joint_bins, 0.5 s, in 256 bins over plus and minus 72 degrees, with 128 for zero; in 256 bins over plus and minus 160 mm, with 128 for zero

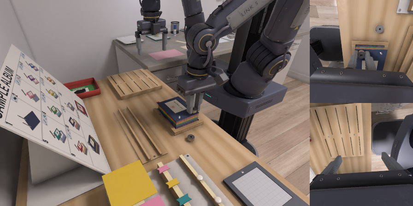R joints -32 13 -7 107 -18 70 121, 374 -120 167, 0 0 -100, -100 -1 0, 110. L joints -8 18 -3 115 -24 51 -72, 393 210 64, 0 0 -100, 100 -5 0, 20. Torso joints 384. Base. Camera 722 581 413, -37 -74 -56, -89 46 -2

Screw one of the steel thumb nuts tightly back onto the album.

128 128 128 128 128 128 128 255 144 129 146 127 121 131 28 26 128 128 128 128
